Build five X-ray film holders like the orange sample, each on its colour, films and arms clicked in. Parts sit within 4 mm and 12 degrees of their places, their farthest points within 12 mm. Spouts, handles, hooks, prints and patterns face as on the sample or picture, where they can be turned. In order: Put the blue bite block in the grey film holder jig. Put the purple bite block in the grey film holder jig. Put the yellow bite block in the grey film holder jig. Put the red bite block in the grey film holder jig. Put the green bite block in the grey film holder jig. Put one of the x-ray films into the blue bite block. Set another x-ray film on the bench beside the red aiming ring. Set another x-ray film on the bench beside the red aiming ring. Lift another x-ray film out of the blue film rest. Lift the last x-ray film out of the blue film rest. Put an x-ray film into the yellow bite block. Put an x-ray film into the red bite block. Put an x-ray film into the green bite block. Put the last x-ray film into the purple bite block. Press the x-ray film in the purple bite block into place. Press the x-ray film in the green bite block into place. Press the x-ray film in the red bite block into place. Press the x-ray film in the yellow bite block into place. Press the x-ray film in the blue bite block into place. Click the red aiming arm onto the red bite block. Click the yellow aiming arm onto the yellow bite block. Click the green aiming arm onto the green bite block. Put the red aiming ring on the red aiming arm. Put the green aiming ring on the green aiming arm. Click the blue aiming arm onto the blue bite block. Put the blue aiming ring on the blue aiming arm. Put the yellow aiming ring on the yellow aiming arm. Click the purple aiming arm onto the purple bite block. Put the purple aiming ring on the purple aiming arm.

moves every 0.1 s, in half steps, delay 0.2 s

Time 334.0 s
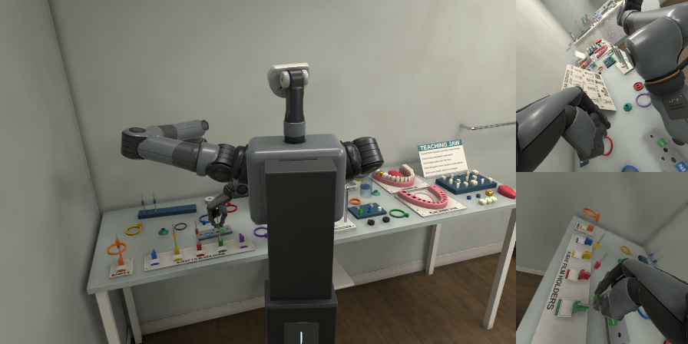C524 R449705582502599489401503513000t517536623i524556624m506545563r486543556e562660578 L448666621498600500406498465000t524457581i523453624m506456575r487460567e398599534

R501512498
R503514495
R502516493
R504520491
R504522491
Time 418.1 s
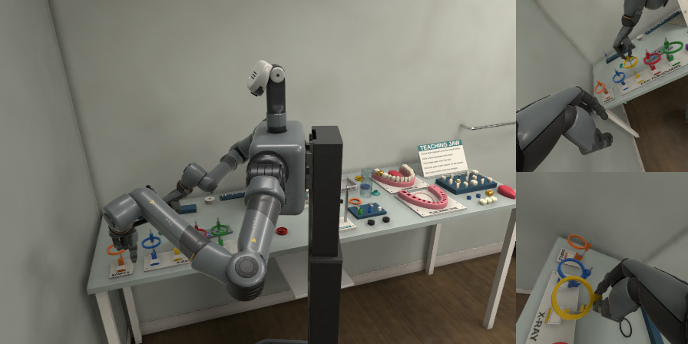C524 R406691570498600495401498514000t517534623i524555625m506545563r486543556e473653649 L399666477500600499551499414013t517474623i525433625m506456575r487459567e487645423

R499512498
R499510498
hold
L500500500
R501504502 L500500500
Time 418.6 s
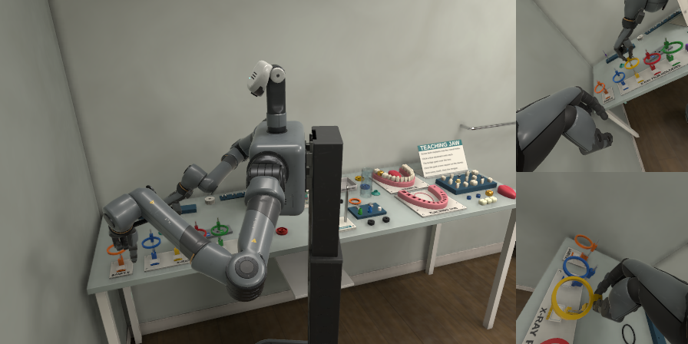C524 R405694570498600495400498507000t517534623i524555625m506545563r486543556e475651652 L399666477500600499551499414013t517474623i525433625m506456575r487459567e487645422

hold
hold
R500510500
R500520500
R502528499498500501500
R502530499
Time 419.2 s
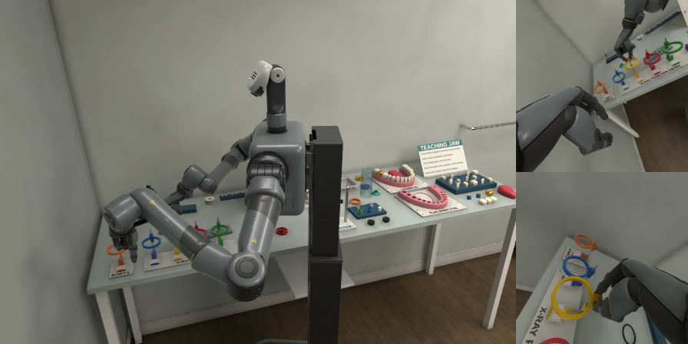C524 R405694570498600495400498507000t517534623i524555625m506545563r486543556e475651652 L399666477500600499551499414013t517474623i525433625m506456575r487459567e487645422

R502530499
R500528500498502499500
R500524500
R500518500
R502512499
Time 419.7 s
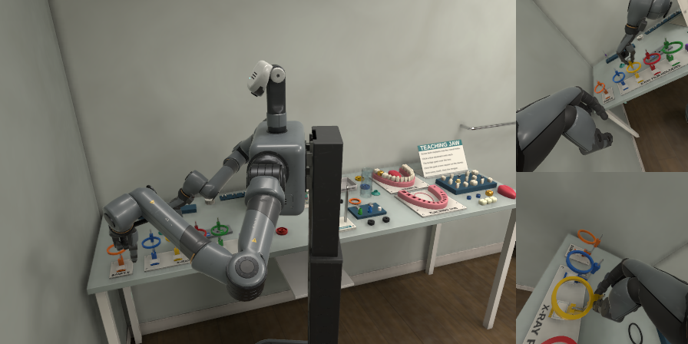C524 R406701570498600493400498507000t517534623i524555625m506545563r486543556e477654651 L399666477500600499551499414013t517474623i525433625m506456575r487459567e487645422

hold
R501506498
R501504498
R501504498
R501504498
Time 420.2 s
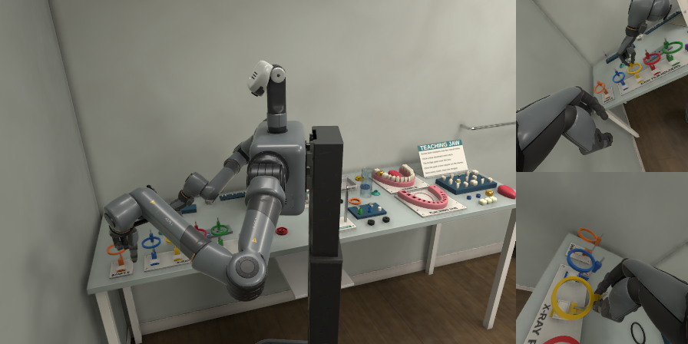C524 R406702570498600493400498507000t517534623i524555625m506545563r486543556e477654651 L399666477500600499551499414013t517474623i525433625m506456575r487459567e487645422

hold
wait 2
Rt505515496i499485494
Rt500501500i500499500
Rt500499500i500501500
R502504499502500499500t500499500i500501500
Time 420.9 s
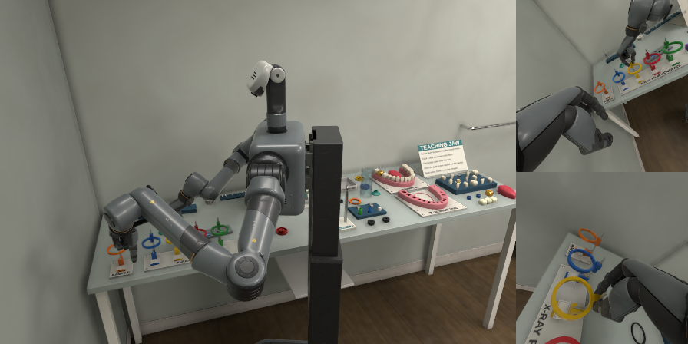C524 R406702569498600493400498508001t517533624i524555625m506545563r486543556e477655650 L399666477500600499551499414013t517474623i525433625m506456575r487459567e487645422

Rt501498499i500502499
R500502500500500500500t501498499i500502499
Rt501492500i501510500m500499504r500499504
Rt500493500m500500506r500499505
Rt500497500i501507500m500501507r500499505
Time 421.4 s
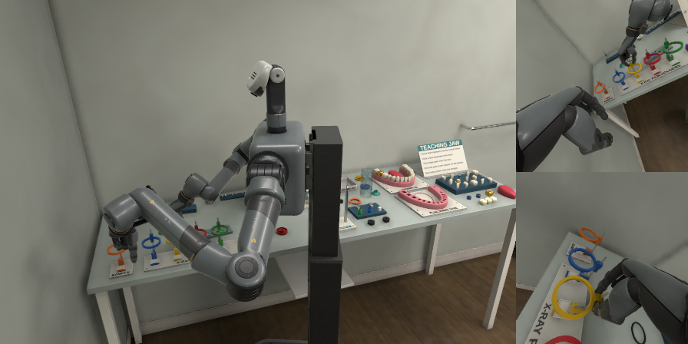C524 R406703569498600493400499507005t517530623i525559624m506545563r486543556e477655650 L399666477500600499551499414013t517474623i525433625m506456575r487459567e487645422

Ri500502500m500500506r500499506
Rm500500505r500499505
Rm500499504r500499505
hold
hold
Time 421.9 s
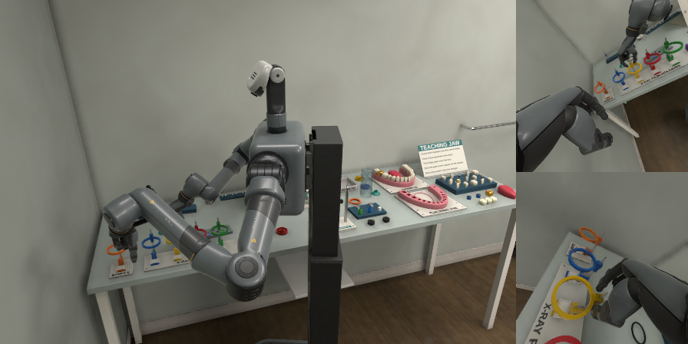C524 R406703569498600493400499507014t517526623i525567625m506544573r487541565e477655650 L399666477500600499551499414013t517474623i525433625m506456575r487459567e487645422

R502470501
R501444502e490478509
R496446509e491472513
R487460520
R472472543498502501500
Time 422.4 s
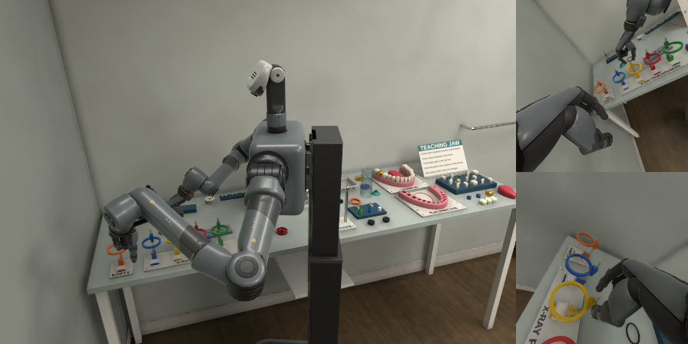C524 R406695570498600493400498507013t517526623i525567625m506544575r487540567e476653651 L399666477500600499551499414013t517474623i525433625m506456575r487459567e487645422

R457480564
R442490584498504499500
R432498599498504499500
R428502607496504499500e516460527
R428502607496504501500e510464520
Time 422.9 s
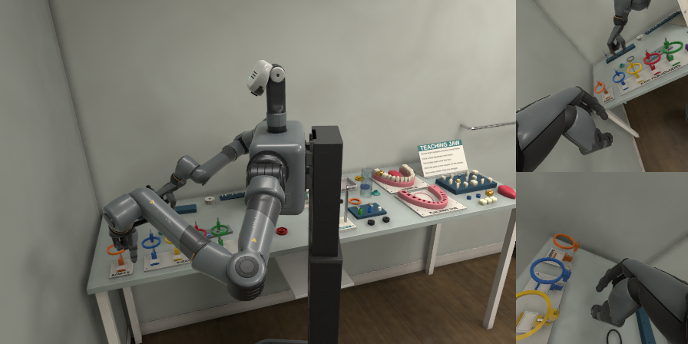C524 R395689586498600492400499509013t517526623i525567625m506544575r487540567e478644657 L399666477500600499551499414013t517474623i525433625m506456575r487459567e487644423

R428500607496504501500e503472512
R428502607e495478505
R427502605498504501500e487484499
R427502605498506501500e480488495
R425502605496504501500
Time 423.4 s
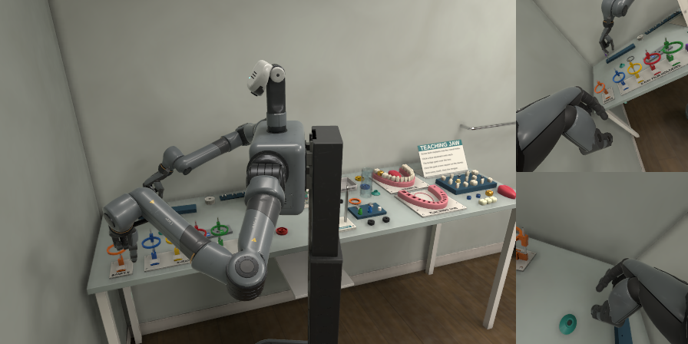C524 R375690615499599489401500512013t517526623i525567625m506544575r487540567e480636662 L399666477500600499551499414013t517474623i525433625m506456575r487459567e487645423

R427504603496504501500
R434506599
R443512586501504502500
R461514561
R476514535500502500500
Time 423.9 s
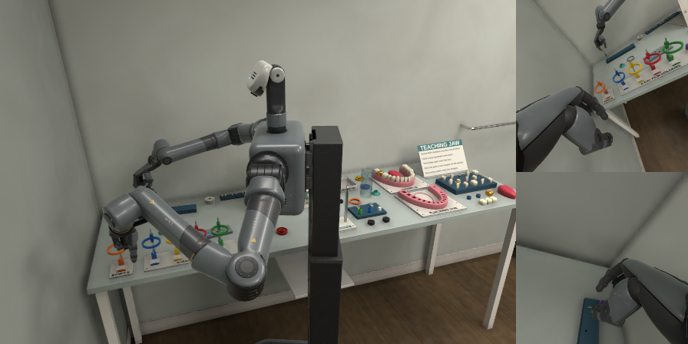C524 R356692643498599486401500516013t517526623i525567625m506544575r487540567e472634658 L399666477500600499551499414013t517474623i525433625m506456575r487459567e487645422

R487512520
R491508511
R494504508
R497502505
hold
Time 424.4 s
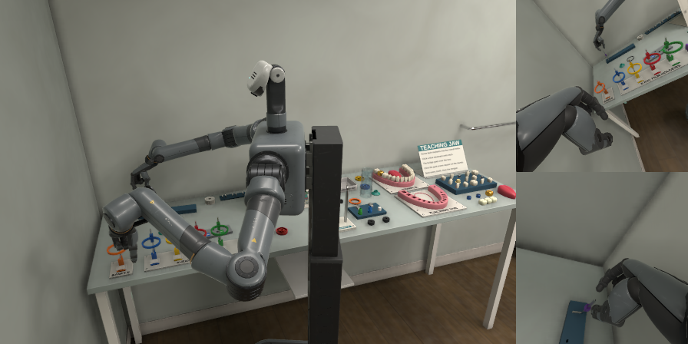C524 R350694651498599485401500517013t517526623i525567625m506544575r487540567e465635653 L399666477500600499551499414013t517474623i525433625m506456575r487459567e487645422

hold
hold
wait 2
R499516498500498500500
R499530496500496500500
R499542496500496500500
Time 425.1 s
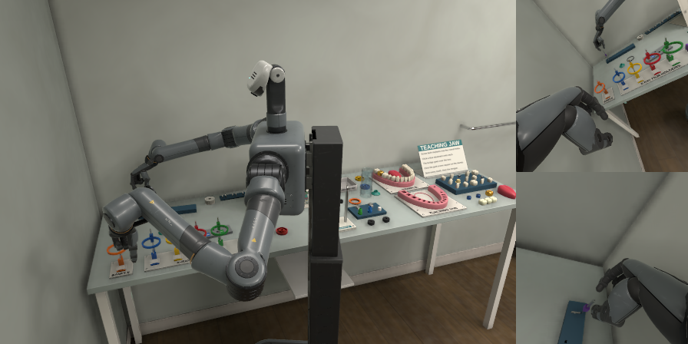C524 R350695652498599485401500517013t517526623i525567625m506544575r487540567e465635653 L399666477500600499551499414013t517474623i525433625m506456575r487459567e487645422

R498548499
R500548500
R500542500
R500532500
R500520500
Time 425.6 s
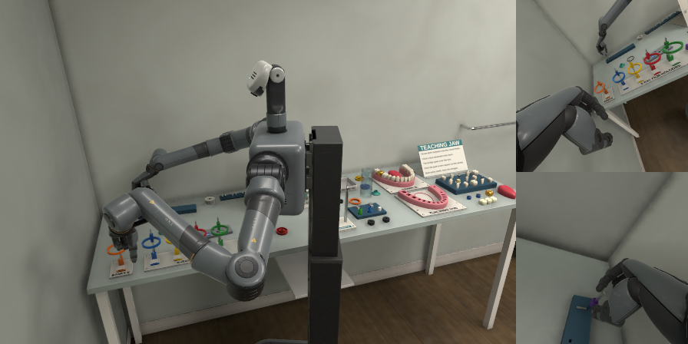C524 R350707651498599485401500515013t517526623i525567625m506544575r487540567e463640649 L399666477500600499551499414013t517474623i525433625m506456575r487459567e487645422

hold
R500502500
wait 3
Rt500504501i500495500
hold
Rt500504500i500495500
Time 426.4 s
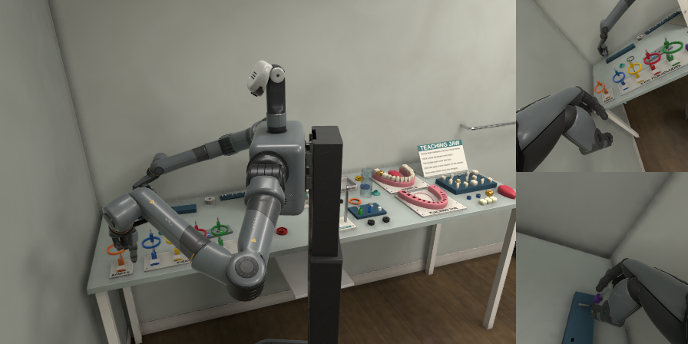C524 R350711651498599485401500515013t517526623i525567625m506544575r487540567e462642647 L399666477500600499551499414013t517474623i525433625m506456575r487459567e487645422

Rt500505500i500495500
Rt500505500i500495500
Ri500495500
Rt500505500i500494500
Rt500503500
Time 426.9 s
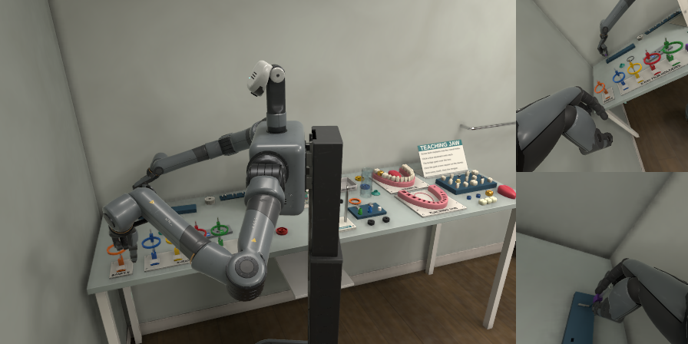C524 R350711651498599485401500515003t517532624i525560625m506544575r487540567e462642647 L399666477500600499551499414013t517474623i525433625m506456575r487459567e487645422

Rt501509497i500491496m500500499r500500499
Rt502518493i499483492m500500497r500500497
Rt503525489i498477487
Ri498478489m500500497r500500497
Rt505524491i498477489m500500497r500500497
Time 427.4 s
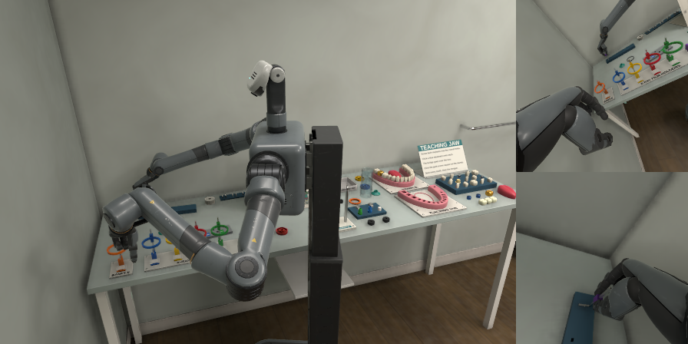C524 R350711651498599485401500515000t516535624i524556625m506544574r487540566e462642647 L399666477500600499551499414013t517474623i525433625m506456575r487459567e487645422

R502498499t506523491m500500497r500500497
Rt507523491m500500497r500500497
hold
Ri498477488m500500497r500500497
R500498500
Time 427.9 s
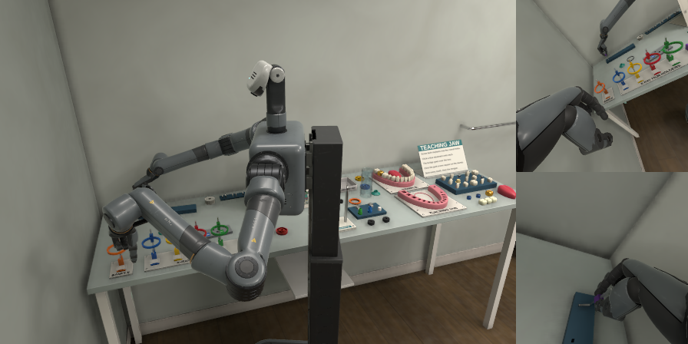C524 R349711651498599485401500515000t514536623i524555625m506544569r487540561e462642647 L399666477500600499551499414013t517474623i525433625m506456575r487459567e487645422

R500494500
R502486499m500500497r500501499
R502476499
R507470496500502500500e512482520
R515460488499506498500t507523490m500501499r500501499
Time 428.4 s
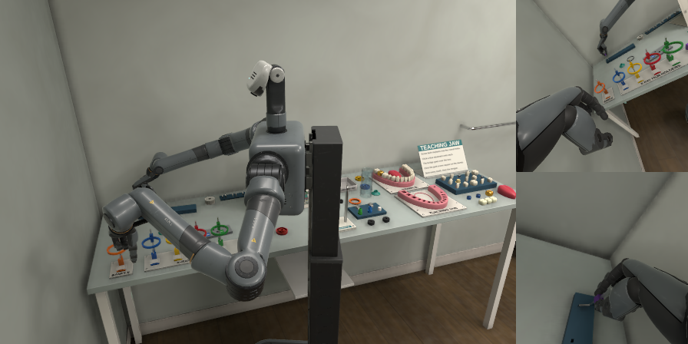C524 R349709651498599485401500515000t514536623i524555625m506544565r487541558e462641648 L399666477500600499551499414013t517474623i525433625m506456575r487459567e487645422

R529450476499514498500
R543442461499522496500
R557438449499526496500t509523491i498477488r500501499
R565434441499532496500
R569434435498536494500
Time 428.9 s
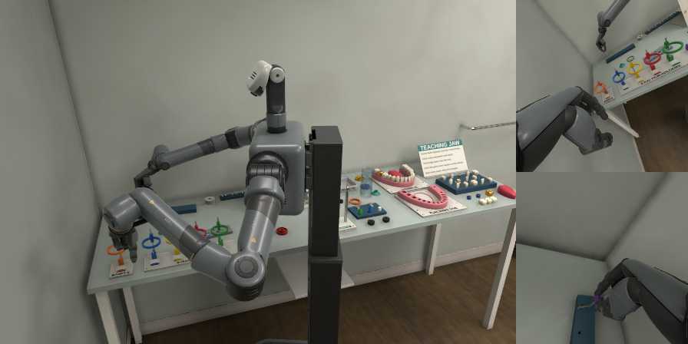C524 R356698646498599485403502525000t514537623i524555625m506545563r487542557e470636656 L399666477500600499551499414013t517474623i525433625m506456575r487459567e487645423

R571434435498536494500
R570436437498534494500
R567440440498534494500
R555450450498528494500
R539466467498520494500e494488500
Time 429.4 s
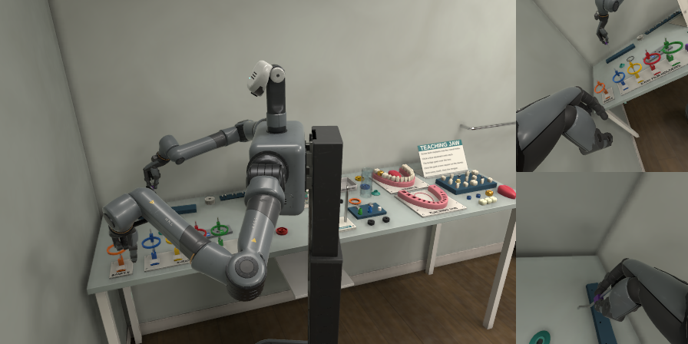C524 R374680629496599486416505554000t515536623i524555625m506545563r486543556e480631663 L399666477500600499551499414013t517474623i525433625m506456575r487459567e487645423

R525478479499512496500e494488500
R517486485499508496500
R510490491
R505494495499502498500
R503498497t509524491
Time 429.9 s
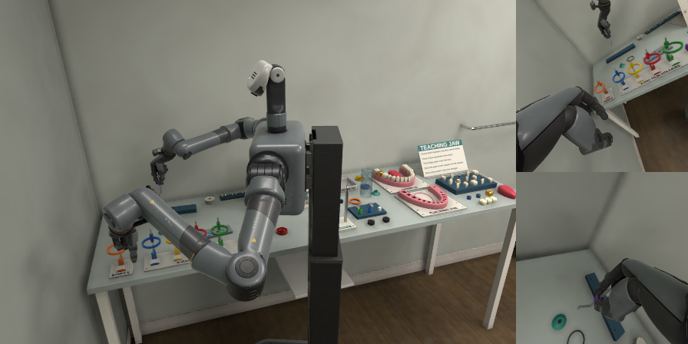C524 R384671620496599485427507568000t515536623i524555625m506545563r486543556e479629664 L399666477500600499551499414013t517474623i525433625m506456575r487459567e487645423

R501498498
hold
hold
R500500500500502500500
hold
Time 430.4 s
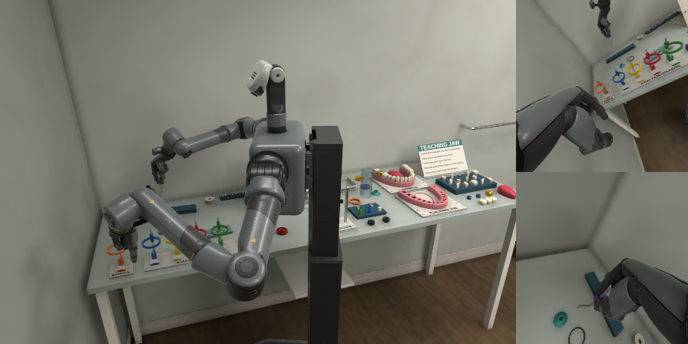C524 R385670620497599485428508569000t516536623i524555625m506545563r486543556e479629664 L399666477500600499551499414013t517474623i525433625m506456575r487459567e487645423

R500500500500500500500
hold
hold
B498500501
B491500503
B480500507
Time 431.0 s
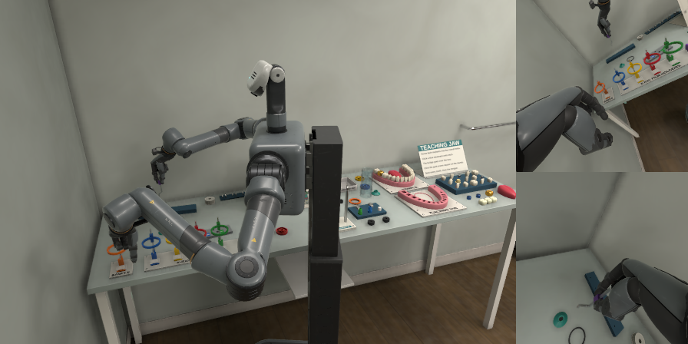C524 R385670620497599485428508569000t516536623i524555625m506545563r486543556e479629663 L399666477500600499551499414013t517474623i525433625m506456575r487459567e487645423

B469500510
B460499513
Rt509524490 B452499516
B445499517
B440499517
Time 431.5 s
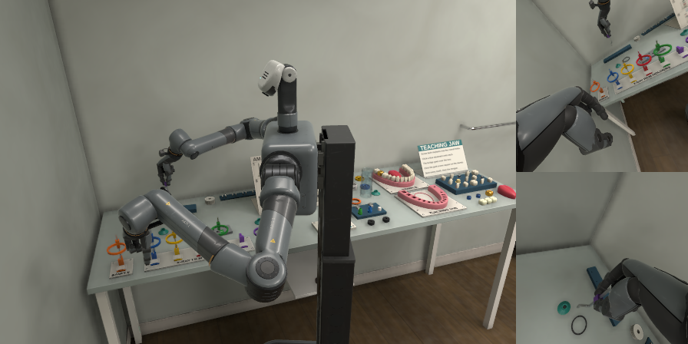C524 R395670615498599485427508567000t516536623i524555625m506545563r486543556e488629661 L413666473500600499553499415013t517474623i525433625m506456575r487459567e503645421

B436499519
B433499520
B432499520
B433499520
L500500500 B436499520
